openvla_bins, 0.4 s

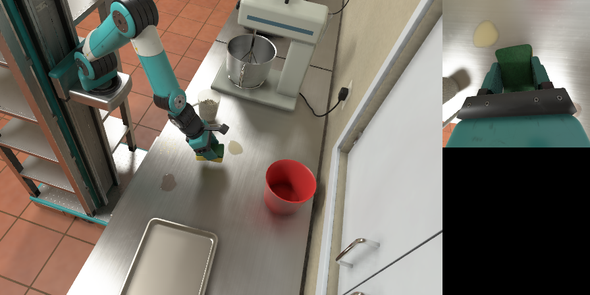R -32 6 1110, 47 57 67, -6 78 -62, 53. Camera 942, 9 -61 -78

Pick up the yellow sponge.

180 102 151 128 126 125 137
